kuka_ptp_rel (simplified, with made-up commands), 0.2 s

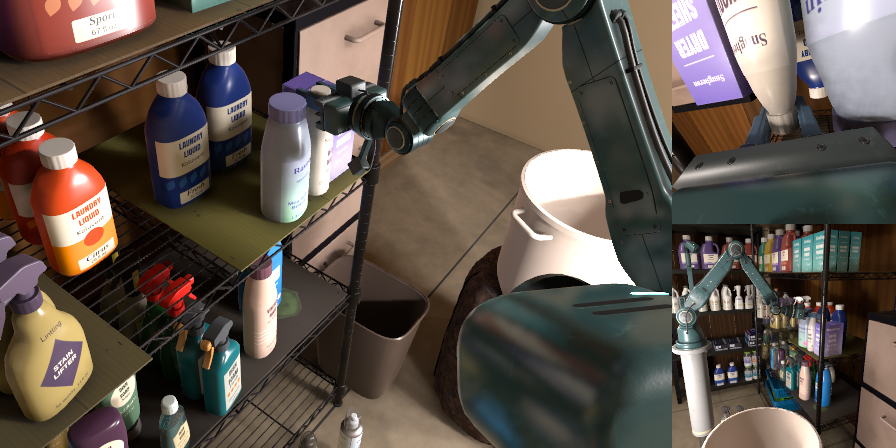R joints 13 36 117 0 -53 0, 605 -141 1039, 96 -23 -17, 23 97 0, 32. Camera 76 582 1528, 40 -64 -65, -80 -59 8

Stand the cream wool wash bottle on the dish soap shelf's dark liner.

PTP_REL {A1 -0.01, A2 -1.08, A3 -0.06, A4 0.01, A5 1.07, A6 -0.01}
GRIP(22.6)
